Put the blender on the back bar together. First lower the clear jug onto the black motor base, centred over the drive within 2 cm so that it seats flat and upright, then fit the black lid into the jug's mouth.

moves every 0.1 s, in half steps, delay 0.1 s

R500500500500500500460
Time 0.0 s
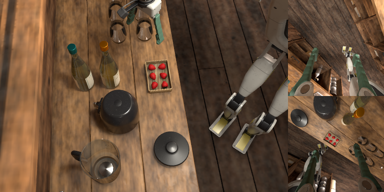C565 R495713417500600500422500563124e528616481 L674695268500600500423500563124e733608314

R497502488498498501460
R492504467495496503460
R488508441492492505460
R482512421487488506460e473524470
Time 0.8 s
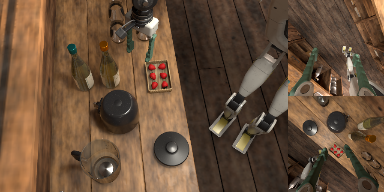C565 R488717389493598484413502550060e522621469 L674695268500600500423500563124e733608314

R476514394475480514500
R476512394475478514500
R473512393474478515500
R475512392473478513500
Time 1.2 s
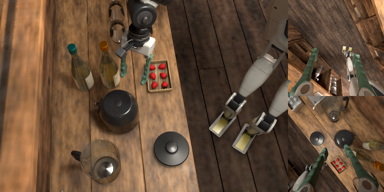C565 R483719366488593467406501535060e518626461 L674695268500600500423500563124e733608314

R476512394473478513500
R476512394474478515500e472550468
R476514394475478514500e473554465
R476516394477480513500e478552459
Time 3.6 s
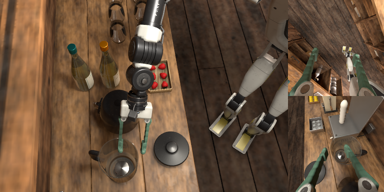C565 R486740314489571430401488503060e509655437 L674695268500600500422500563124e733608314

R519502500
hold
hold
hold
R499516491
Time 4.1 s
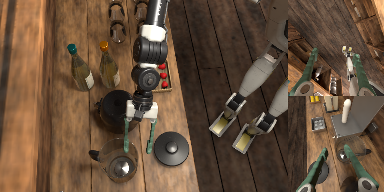C565 R488741314490571430401489503060e509655437 L674695268500600500423500563124e733608314

R500534481
R499548477501500502500
R500552478
R498550487
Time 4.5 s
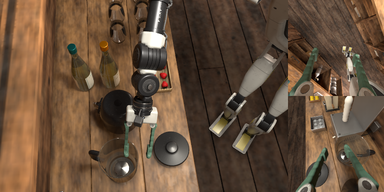C565 R488748310490571431401488503060e509660431 L674695268500600500423500563124e733608314

R499544496498500501500e496536493
R500534500e494534502
R499526503
R500516500
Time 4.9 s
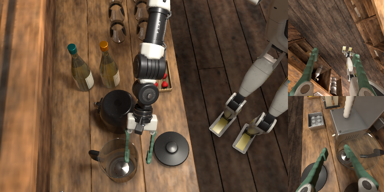C565 R488757309489571430401488503060e509667430 L674695268500600500422500563124e733608314

hold
hold
hold
R501500502500500500460
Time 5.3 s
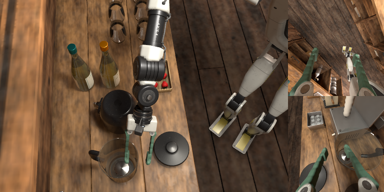C565 R488758309489571430401488503060e509667430 L674695268500600500423500563124e733608314

R500500500500500500460
R500500500500500500460
hold
R500500500500500500460
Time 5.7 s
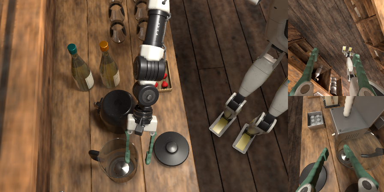C565 R488758309489571430401488503043e509667430 L674695268500600500423500563124e733608314

R500500500500500500464
hold
R500500500
hold
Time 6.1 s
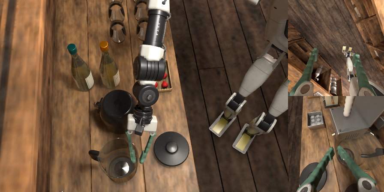C565 R488758309489571430401488503004e509667430 L674695268500600500423500563124e733608314

hold
hold
hold
hold
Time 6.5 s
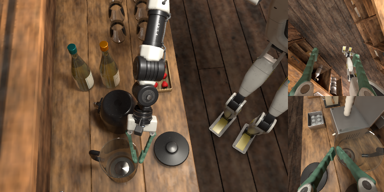C565 R488758309491571430401490503002e509667430 L674695268500600500423500563124e733608314

hold
R498478501
R499454503
R499420506
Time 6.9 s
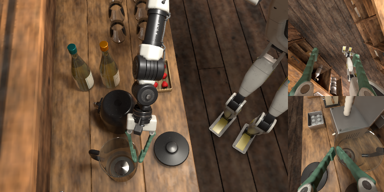C565 R488755310491572431401490503002e509665431 L674695268500600500423500563124e733608314

R499402517
R500394529498502504500
R499394534498504504500
R498394537
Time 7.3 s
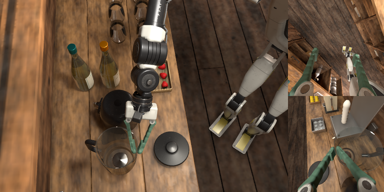C565 R487734315489571431401490505002e509653439 L674695268500600500422500563124e733608314

R497398543501502504500
R496402553501504504500
R498414563498506504500
R497446583498504504500
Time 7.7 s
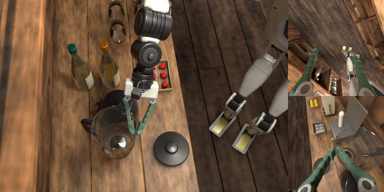C565 R487715326486571431401489509002e510642452 L674695268500600500423500563124e733608314

R494478600499504503500
R491496606499504503500
R492496601499504503500
R494502593499504503500
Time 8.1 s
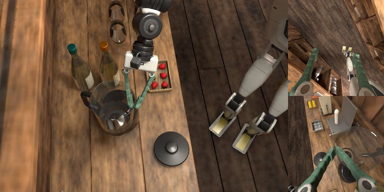C565 R485713347484571432401489512002e509643474 L674695268500600500423500563124e733608314

R498504580
R499512568
R499516553
R498518540502502503500
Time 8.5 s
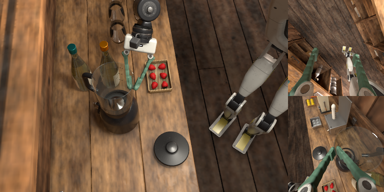C565 R484716362483571431401489513002e510649489 L674695268500600500422500563124e733608314

R499514527e499524524
R500504512e499516513
R501500504e499508506
Re501498502
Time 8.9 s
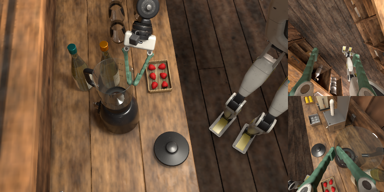C565 R484718366483571432402490514002e510653492 L674695268500600500423500563124e733608314

hold
R501498502499500506500
hold
hold
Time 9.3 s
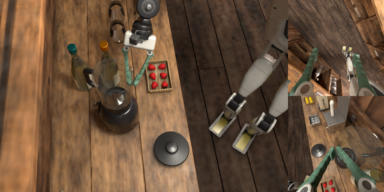C565 R483718366482571432402489514002e510653492 L674695268500600500423500563124e733608314

R501496502502500506500
hold
R503496501
R503502501501500502500
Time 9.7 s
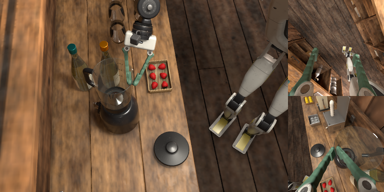C565 R484718366481571432402488514002e510653492 L674695268500600500423500563124e733608314

R503506501503500501500
R501506502
R501504502
R501506502
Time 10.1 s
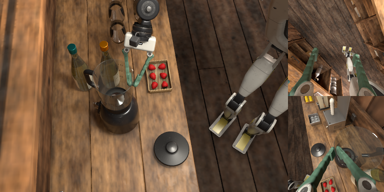C565 R484720366482572433402489514002e510653491 L674695268500600500423500563124e733608314

R501506502
R501508502
R501512502501500502500
R500496500501500502500
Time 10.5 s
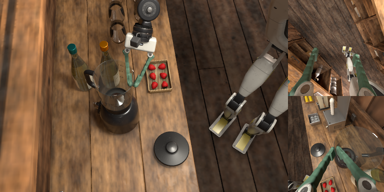C565 R484721366482572433402488514002e509653491 L674695268500600500422500563124e733608314

R498496501
hold
hold
hold
